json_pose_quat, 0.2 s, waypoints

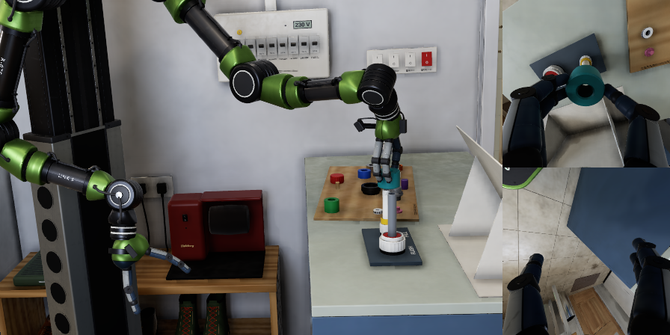R 295 -146 834, 47 28 -83, 42 76 50, 126, tips 0 -75 146, 12 74 147, -12 74 147. L 691 268 1053, 0 0 -100, -4 100 0, 46, tips 0 32 145, 12 -32 146, -12 -31 146. Base. Camera 1333 -1200 1500, -56 79 -26, 82 57 -5
{"right": {"position": [0.295, -0.146, 0.834], "rotation": [0.195, 0.275, 0.917, 0.213], "gripper": 0.126, "thumb": [0.000, -0.075, 0.146], "index": [0.012, 0.074, 0.147], "middle": [-0.012, 0.074, 0.147]}, "left": {"position": [0.691, 0.268, 1.053], "rotation": [0.000, -0.019, 1.000, 0.001], "gripper": 0.046, "thumb": [0.000, 0.032, 0.145], "index": [0.012, -0.032, 0.146], "middle": [-0.012, -0.031, 0.146]}, "base": [0.000, 0.000, 0.000]}

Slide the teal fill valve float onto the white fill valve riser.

{"right": {"position": [0.296, -0.145, 0.834], "rotation": [0.193, 0.277, 0.916, 0.215]}, "left": {"position": [0.685, 0.268, 1.018], "rotation": [-0.004, -0.015, 1.000, 0.001], "gripper": 0.032, "thumb": [0.000, 0.021, 0.142], "index": [0.012, -0.022, 0.144], "middle": [-0.012, -0.022, 0.144]}}
